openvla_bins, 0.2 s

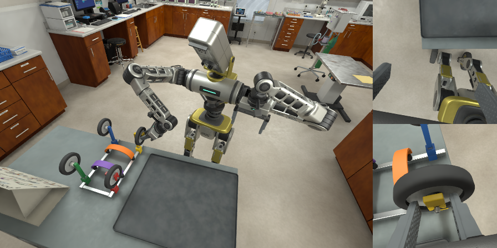R -234 63 968, -74 33 58, 27 -64 72, 40. L 261 7 745, -5 74 67, -88 -35 32, 110. Base. Camera 883, 5 -74 -67

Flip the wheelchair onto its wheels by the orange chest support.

137 123 120 128 128 128 92 128 128 128 128 128 128 255 128 128 128
